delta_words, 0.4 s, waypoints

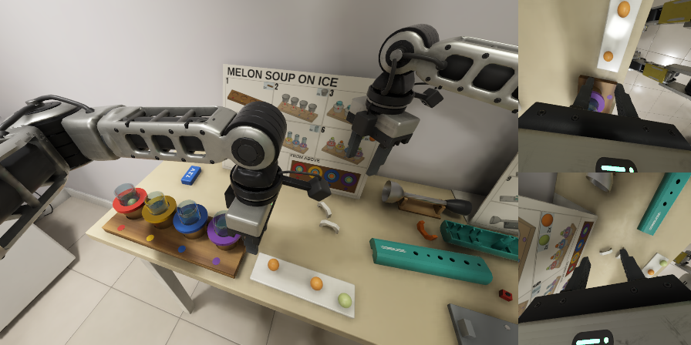R 221 278 347, 1 100 0, 35 0 -93, 54. L -4 333 199, 0 100 0, -33 0 -94, 39. Base. Head 10 42. Camera 441, 0 67 74, 100 0 0

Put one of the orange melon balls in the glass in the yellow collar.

R up 1 L right 35 down 30 near 14 tipaway 0 B500500500
